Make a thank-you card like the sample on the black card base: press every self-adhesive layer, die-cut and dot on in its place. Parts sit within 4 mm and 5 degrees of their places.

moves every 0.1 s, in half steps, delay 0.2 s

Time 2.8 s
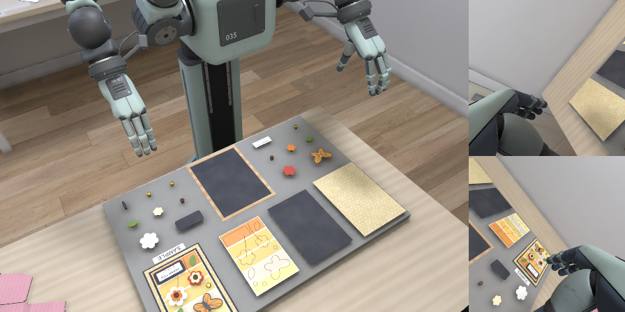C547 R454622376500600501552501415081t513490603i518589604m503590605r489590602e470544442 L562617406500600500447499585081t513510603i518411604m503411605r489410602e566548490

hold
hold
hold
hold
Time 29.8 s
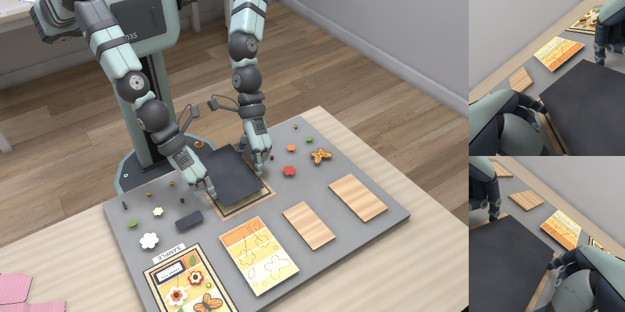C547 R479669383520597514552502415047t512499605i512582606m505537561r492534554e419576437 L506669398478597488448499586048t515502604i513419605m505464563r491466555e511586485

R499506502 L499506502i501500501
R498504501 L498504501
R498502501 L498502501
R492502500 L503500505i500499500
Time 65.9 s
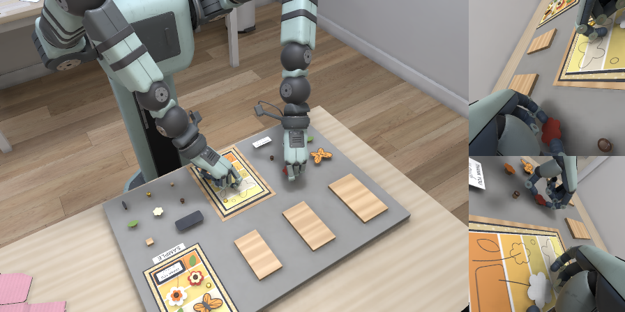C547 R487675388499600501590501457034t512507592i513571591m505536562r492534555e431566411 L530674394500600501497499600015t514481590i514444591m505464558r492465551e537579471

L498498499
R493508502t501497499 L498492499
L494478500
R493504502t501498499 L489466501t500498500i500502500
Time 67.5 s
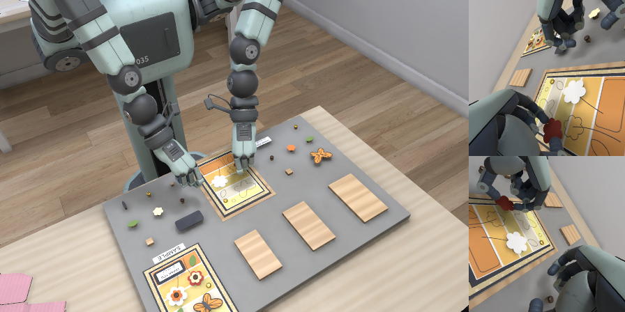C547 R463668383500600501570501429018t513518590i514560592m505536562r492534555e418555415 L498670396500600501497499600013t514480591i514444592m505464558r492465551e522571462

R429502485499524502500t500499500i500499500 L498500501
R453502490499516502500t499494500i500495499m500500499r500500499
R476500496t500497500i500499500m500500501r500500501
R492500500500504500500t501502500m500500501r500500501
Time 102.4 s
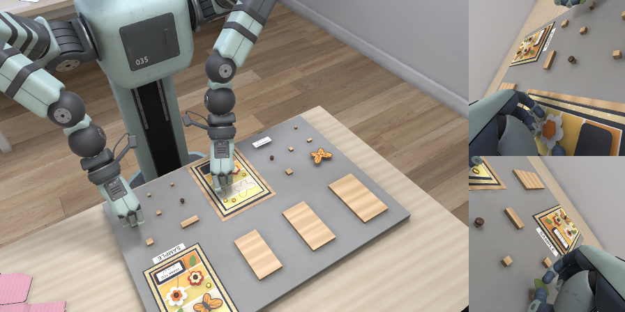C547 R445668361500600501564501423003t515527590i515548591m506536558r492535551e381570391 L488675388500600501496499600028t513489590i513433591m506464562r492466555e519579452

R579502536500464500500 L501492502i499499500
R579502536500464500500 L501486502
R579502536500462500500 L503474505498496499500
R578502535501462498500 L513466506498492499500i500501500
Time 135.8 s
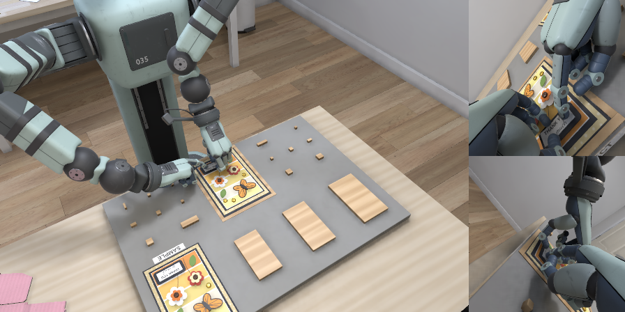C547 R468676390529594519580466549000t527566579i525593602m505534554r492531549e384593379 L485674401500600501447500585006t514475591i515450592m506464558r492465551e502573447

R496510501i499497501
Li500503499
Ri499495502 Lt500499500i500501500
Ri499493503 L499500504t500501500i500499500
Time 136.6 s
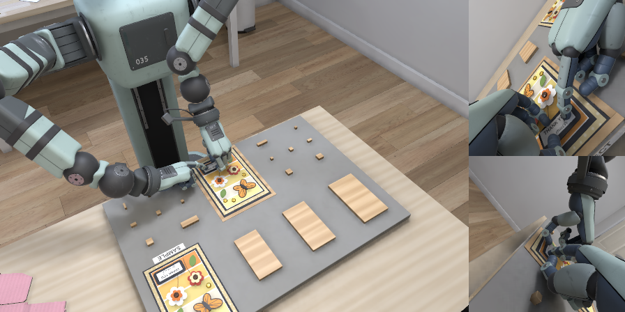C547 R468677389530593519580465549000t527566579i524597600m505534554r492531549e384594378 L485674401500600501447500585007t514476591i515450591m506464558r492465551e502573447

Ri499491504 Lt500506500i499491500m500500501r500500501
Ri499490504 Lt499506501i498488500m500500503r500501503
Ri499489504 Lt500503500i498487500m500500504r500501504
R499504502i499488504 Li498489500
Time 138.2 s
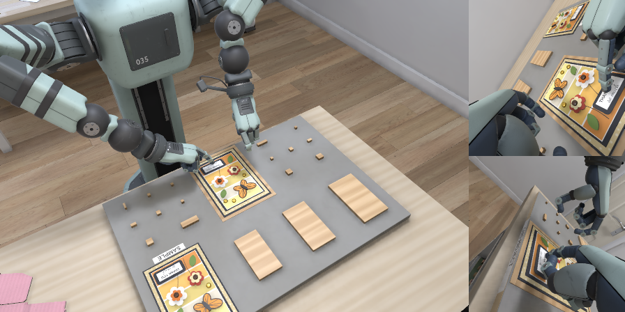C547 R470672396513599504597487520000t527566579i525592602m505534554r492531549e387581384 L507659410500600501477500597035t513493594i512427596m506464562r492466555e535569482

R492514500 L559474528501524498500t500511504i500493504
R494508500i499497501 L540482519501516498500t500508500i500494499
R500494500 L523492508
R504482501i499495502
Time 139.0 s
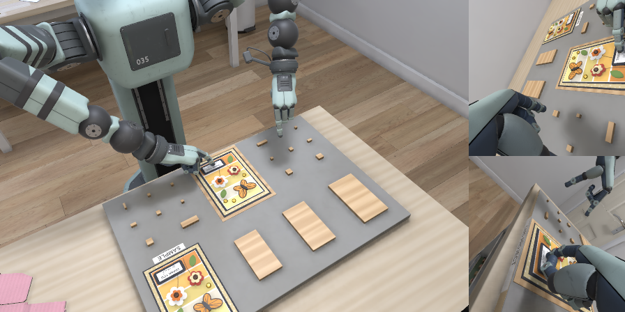C547 R470672396513599504597486520000t527566579i524592602m505534554r492531549e387580384 L524652417500600501498499600059t513510603i512415605m506464562r492466555e543575502

L498500499
hold
hold
hold
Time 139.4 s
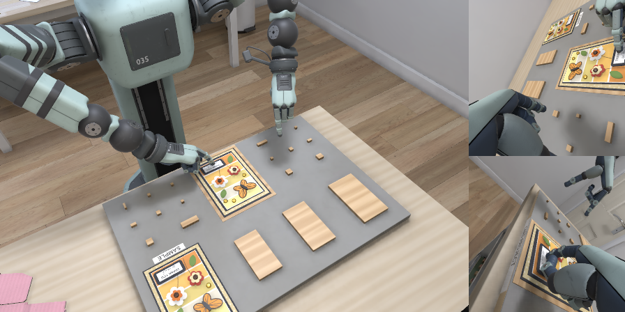C547 R469672396513599504597486520000t527566579i524593602m505534554r492531549e387580384 L523652417500600501498499600059t513510603i512415605m506464562r492466555e543575502

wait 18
R519496513
R541494525
R552498530
R548502529
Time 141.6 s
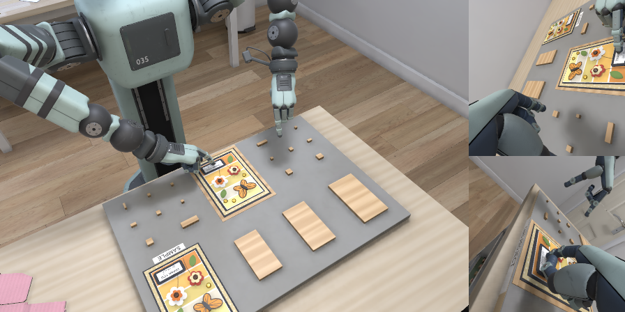C547 R472672397513599504597486520000t527566579i524593602m505534554r492531549e391580384 L523652417500600501498499600059t513510603i512414605m506464562r492466555e543575502

R528508518
R509512506
R494516500
R490516499
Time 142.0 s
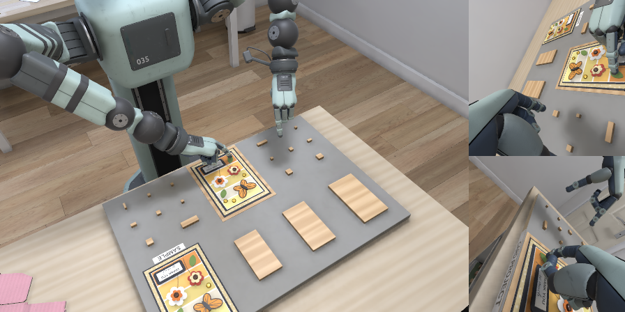C547 R480673402513599504597487520000t527566579i524593602m505534554r492531549e399581384 L524652417500600501498499600060t513510603i512413605m506464562r492466555e543575502

R492512500
R496506501i500497501
R499492502i500495502
R504478499
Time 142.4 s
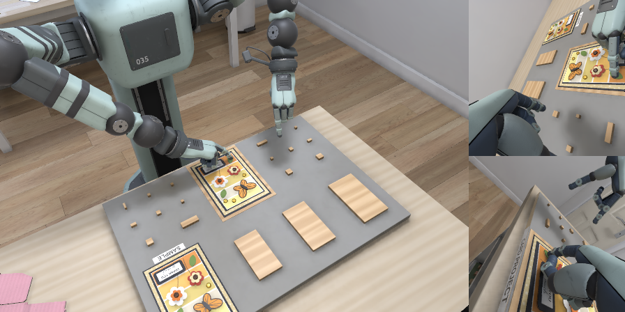C547 R480675402514599504597485520000t527566579i524596600m505534554r492531549e399582384 L523652417500600500498500600060t513510603i512413604m506464562r492466555e543575502

R509472484i500495502
R511474468i500499500
R510486455
R509500457i500501499
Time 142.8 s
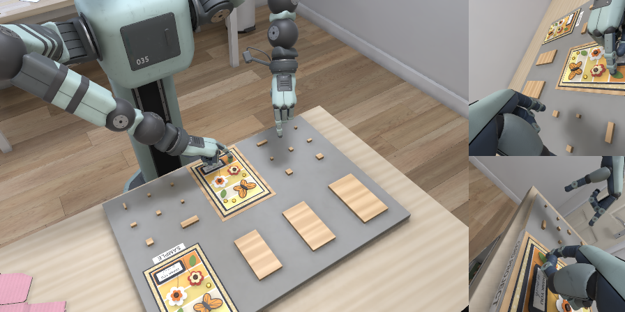C547 R481671400513599504597486520000t527566579i524591603m505534554r492531549e398579385 L524652417500600501498499600060t513510603i512413604m506464562r492466555e543575502

R505510474
R500512492i500501500
R496516499
R494516500
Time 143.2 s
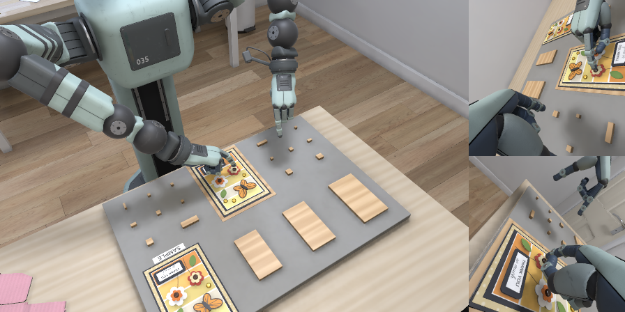C547 R483671392513599504597487520000t527566579i524592602m505534554r492531549e399581384 L524652417500600501498499600060t513510603i512413604m506464562r492466555e543575502

R492512500
R494508500i500498501
R499494502i500496502
R508480500
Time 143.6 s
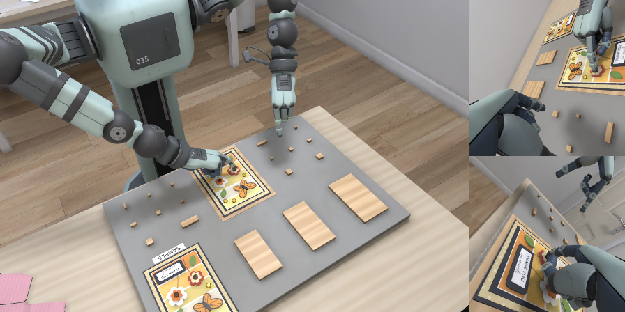C547 R482673392514599504597485520000t527566579i524596601m505534554r492531549e399582383 L523652417500600500498500600060t513510603i512413604m506464562r492466555e543575502

R528482489
R541492478
R529510485i500500499
R510520494i500501499e513524491
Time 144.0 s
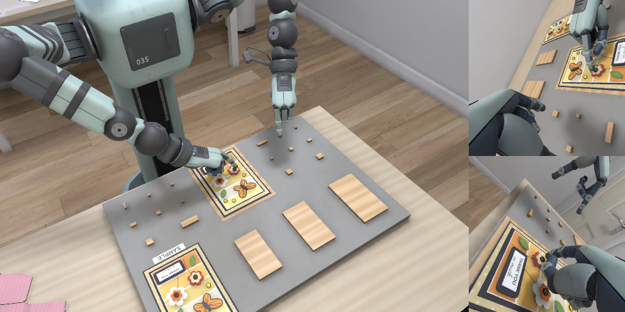C547 R486671390513599504597486520000t527566579i524592603m505534554r492531549e402582384 L523652417500600501498499600060t513510603i512413604m506464562r492466555e543575502

R494524498
R490518499
R492512500
R496506501
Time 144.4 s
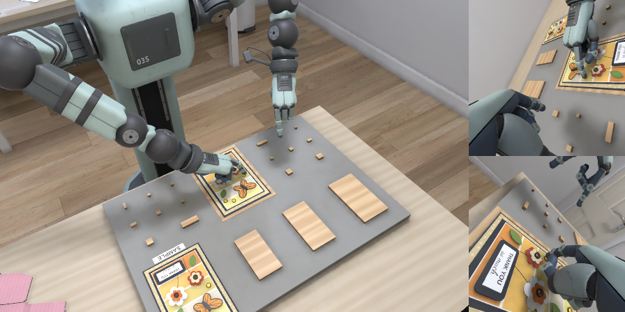C547 R489674389514599504597486520000t527566579i525594601m505534554r492531549e403585383 L523652417500600501498499600060t513510603i512413604m506464562r492466555e543575502

R502492501i500497501
R502480499i500497502
R503476482i500497502
R499482467
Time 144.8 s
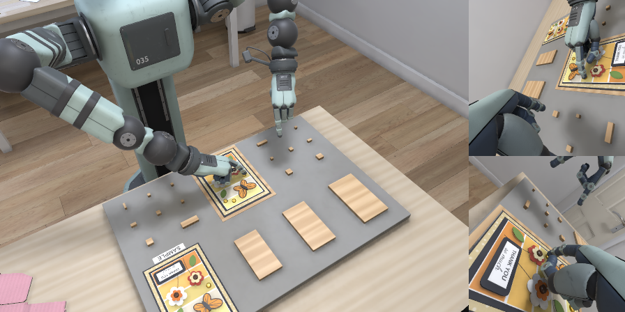C547 R489674389514599504597486520000t527566579i524594601m505534554r492531549e403584383 L523652417500600501498499600060t513510603i512413604m506464562r492466555e543575502

R497494456i500499500
R497504456
R497510472
R496512491
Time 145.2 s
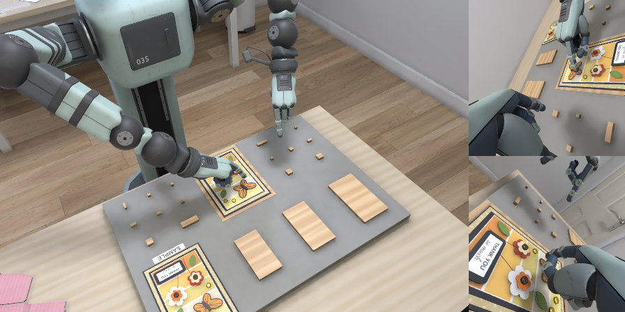C547 R489671381513599504597486520000t527566579i524592602m505534554r492531549e403585383 L523652417500600500498500600060t513510603i512413604m506464562r492466555e543575502

R494514498
R494516500
R494512500
R496506501
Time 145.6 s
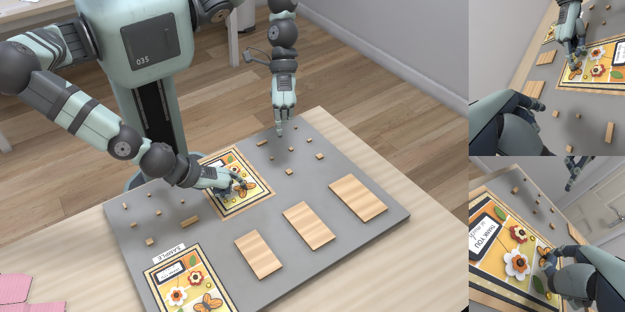C547 R489674379514599504597486520000t527566579i525594601m505534554r492531549e403587382 L523652417500600500498500600060t513510603i512413604m506464562r492466555e543575502

R499494502
R502480501i499496502
R492480485i499496502
R479486470
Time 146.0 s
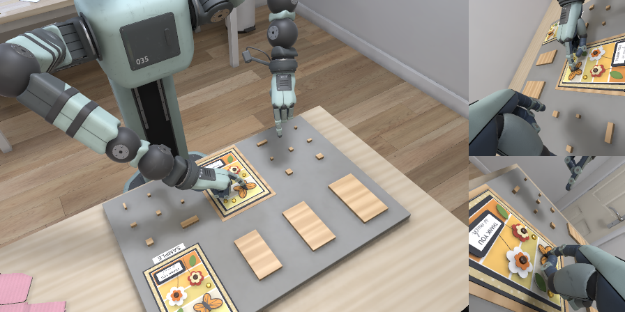C547 R488673378514599504597486520000t527566579i525594601m505534554r492531549e403586382 L523652417500600501498499600060t513510603i512413604m506464562r492466555e543575502

R470498459i500500499
R472506459i500501499
R482512474
R492514492
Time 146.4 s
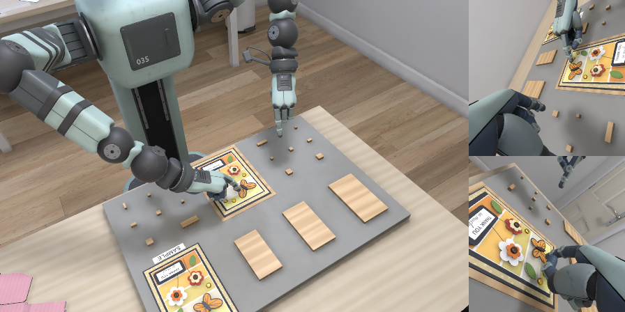C547 R485671372513599504597486520000t527566579i524591602m505534554r492531549e399586382 L523652417500600500498500600060t513510603i512413604m506464562r492466555e543575502

R495516503
R493516502
Ri500499501
hold
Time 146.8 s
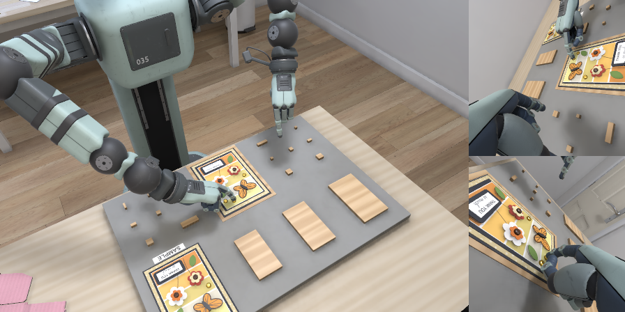C547 R483674369514599504597486520000t527566579i524593601m505534554r492531549e399588381 L523652417500600500498500600060t513510603i512413604m506464562r492466555e543575502

R501494502i501498501
R503482503i501496502
R503482503i500496502
Ri500498501
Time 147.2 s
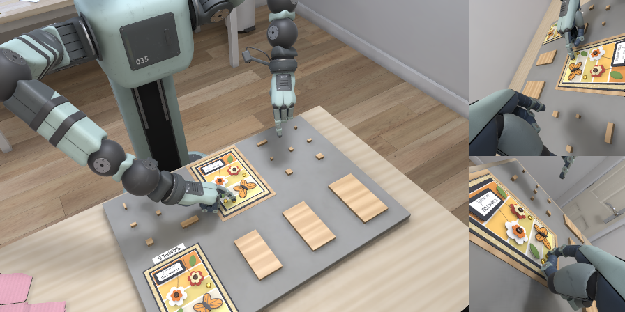C547 R483674369514599504597485520000t527566579i524594601m505534554r492531549e398587381 L523652417500600501498499600060t513510603i512413604m506464562r492466555e543575502

R499496504
Ri500501499
hold
hold
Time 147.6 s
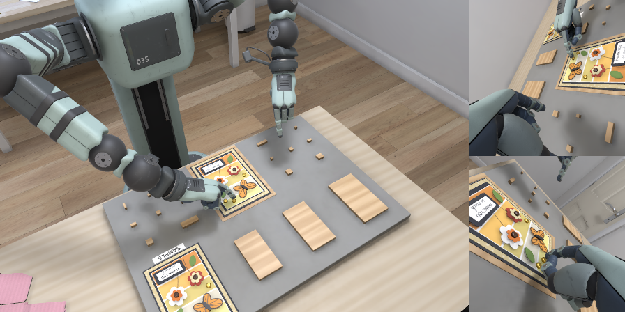C547 R483672370513599504597486520000t527566579i525592602m505534554r492531549e399587382 L523652417500600501498499600060t513510603i512413604m506464562r492466555e543575502

hold
R479498501
R465500501
R471504500
R485512500
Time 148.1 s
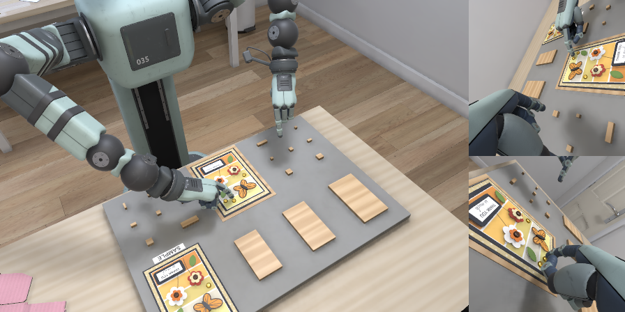C547 R480672370513599504597486520000t527566579i525592602m505534554r492531549e396586382 L524652417500600501498499600060t513510603i512413604m506464562r492466555e543575502

R494518500
R494518500
R494512500
R496506501
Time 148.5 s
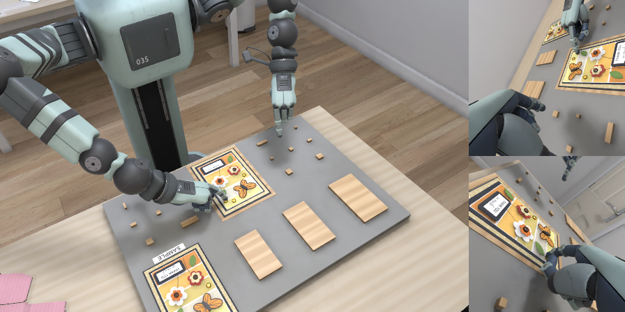C547 R478674369514599504597486520000t527566579i525594601m505534554r492531549e395587381 L523652417500600500498500600060t513510603i512413604m506464562r492466555e543575502

R502494501i499498501e500500500
R503482505
R498484522i499497502
R492492539
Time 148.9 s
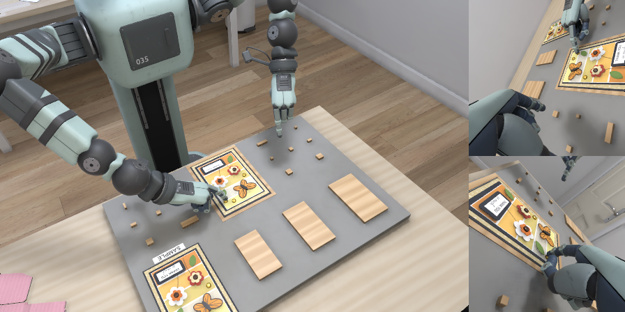C547 R478673369514599504597486520000t527566579i524594601m505534554r492531549e394587381 L523652417500600501498499600060t513510603i512413604m506464562r492466555e543575502

R492504531
R495510511
R496516501
R492518498i501501499
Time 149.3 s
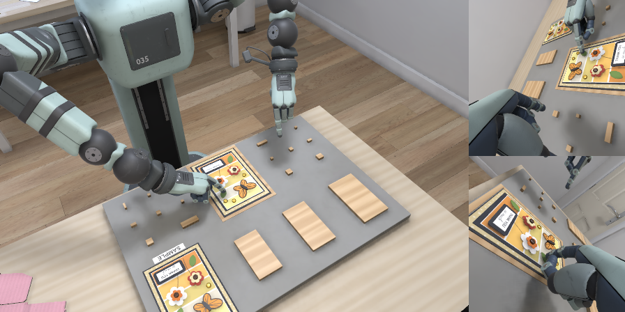C547 R477673375513599504597486520000t527566579i524592603m505534554r492531549e393585382 L523652418500600500498500600060t513510603i512413604m506464562r492466555e543575502

Ri501501499
R496508501i500499500
R501494502i500496501
R505480505
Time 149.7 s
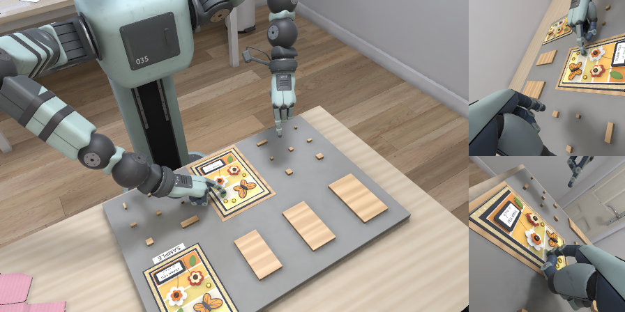C547 R476675374514599504597485520000t527566579i525597600m505534554r492531549e393586381 L523652417500600500498500600060t513510603i512413604m506464562r492466555e543575502

R499472520
R490472537i500498501
R486486544i500499501
R487498540i500500501
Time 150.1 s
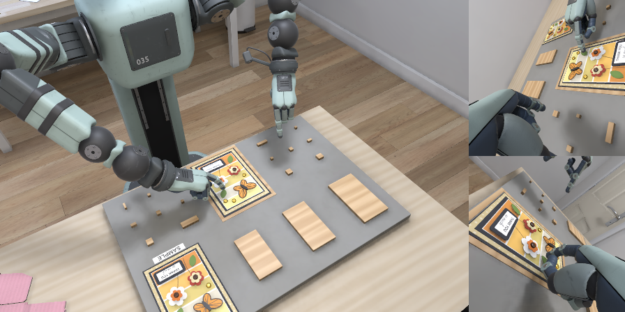C547 R476670378513599504597486520000t527566579i525592601m505534554r492531549e391582383 L524652417500600501498499600060t513510603i512413604m506464562r492466555e543575502

R491508525
R495514509
R495518503
R494516500i500501499
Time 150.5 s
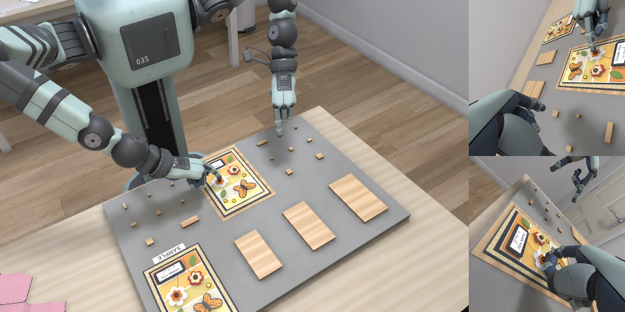C547 R474672384513599504597486520000t527566579i525592602m505534554r492531549e391582383 L523652417500600501498499600060t513510603i512413604m506464562r492466555e543575502

R494512500
R496508501
R499494502i499496501
R503480503i499496502
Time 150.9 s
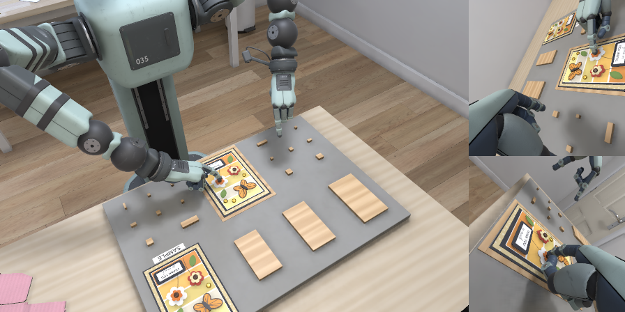C547 R474673383514599504597485520000t527566579i525596600m505534554r492531549e390583383 L523652417500600500498500600060t513510603i512413604m506464562r492466555e543575502

R503482503
R501490502i500498501
Ri500499500
hold
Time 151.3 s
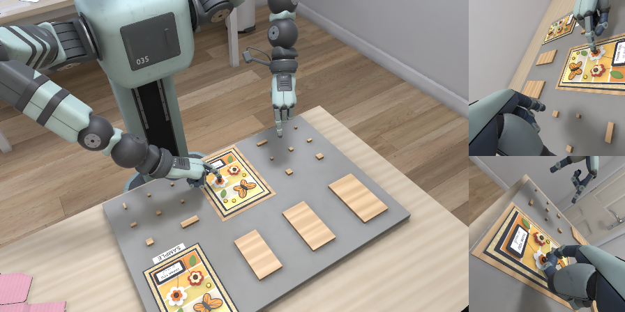C547 R474671384513599504597486520000t527566579i524592602m505534554r492531549e390581384 L523652417500600501498499600060t513510603i512413604m506464562r492466555e543575502

Ri500501500
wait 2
R499490502500506500500
R498480501499512502500
R492470498499520504500e485480510
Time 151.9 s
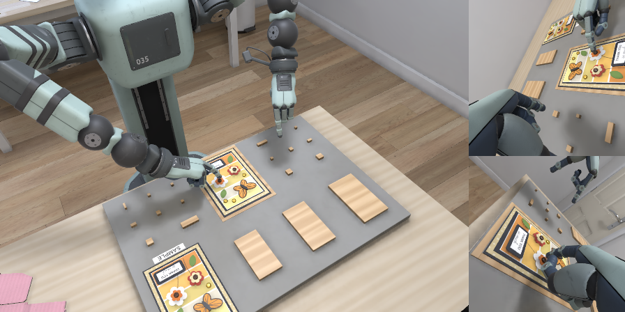C547 R474670384513599504597487519000t527566579i524593602m505534554r492531549e390580384 L523652417500600501498499600060t513510603i512413604m506464562r492466555e543575502

R483464495500528506500
R471464492502532507500
R463466490500534506500
R460470487500534506500
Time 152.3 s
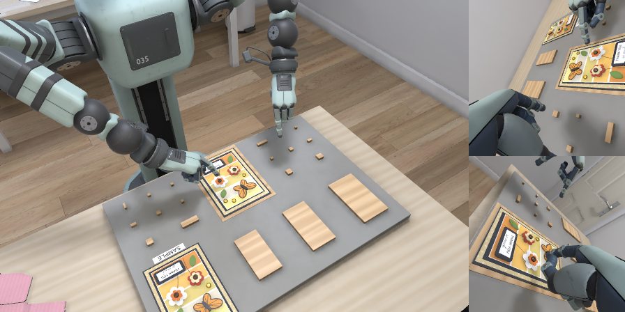C547 R471663382509600502600491500000t527566579i524593602m505534554r492531549e386575387 L523652417500600501498499600060t513510603i512413604m506464562r492466555e543575502

R458472487500536506500
R458472487502536507500
R460472487502534507500
R462474488500532506500
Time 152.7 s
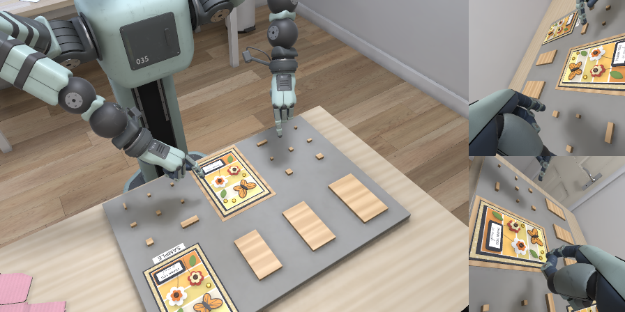C547 R462658379505600501597495474000t527566579i524593602m505534554r492531549e379568393 L523652417500600501498499600060t513510603i512413604m506464562r492466555e543575502

R466476489500530506500
R473482493500522506500
R483488495501514504500
R492494500
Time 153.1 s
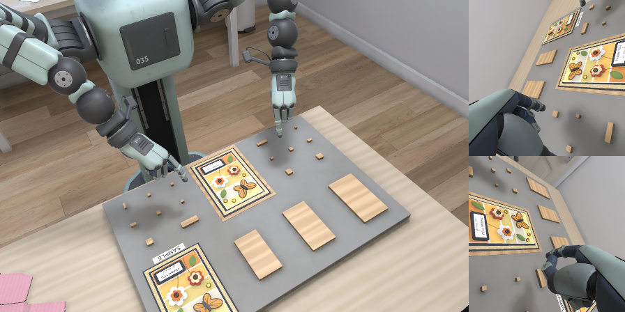C547 R455653377501600501589500455000t527566579i524593602m505534554r492531549e376563398 L523652417500600501498499600060t513510603i512413604m506464562r492466555e543575502

hold
R498498501
hold
hold
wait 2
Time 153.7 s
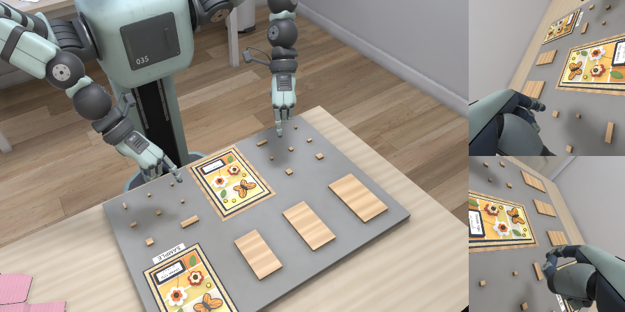C547 R454652376500600501588501452000t527566579i524593602m505534554r492531549e376562399 L523652417500600501498499600060t513510603i512413604m506464562r492466555e543575502

R499500502t500499500
Rt500493508i499499501m500499505r500500501
Rt497474521i497498501m500502523r500495512
Rt491443526i495497502m499525545r499510541
Rt489436517i495497502m499545544r498537551
Rt489451505m499552527r498560538
Rt492471497m500536508r499546515
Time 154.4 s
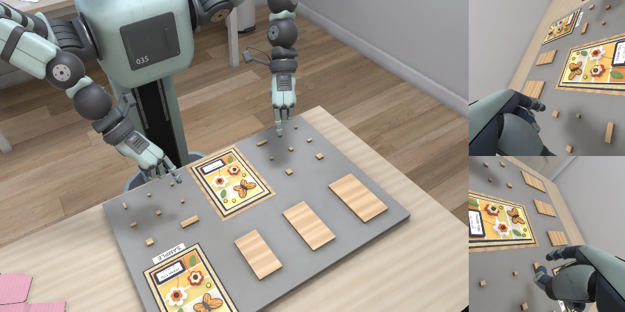C547 R454652376500600501588501452024t523530605i520591603m504542589r491530577e376562399 L523652417500600501498499600060t513510603i512413604m506464562r492466555e543575502

Ri499500500m500518500
Rr500511498
hold
hold
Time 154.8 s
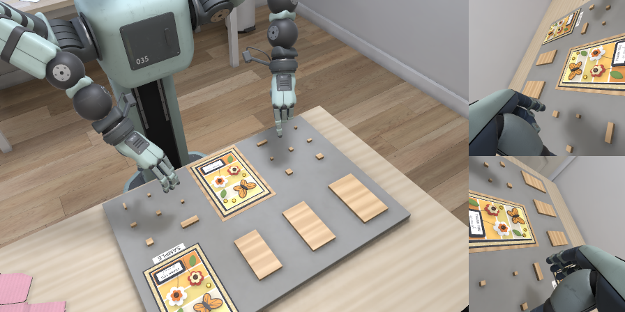C547 R454652376500600501588501452081t513491604i518589604m504588605r490583603e376562399 L523652417500600501498499600060t513510603i512413604m506464562r492466555e543575502

Rt500499500
Rr500501500
hold
hold
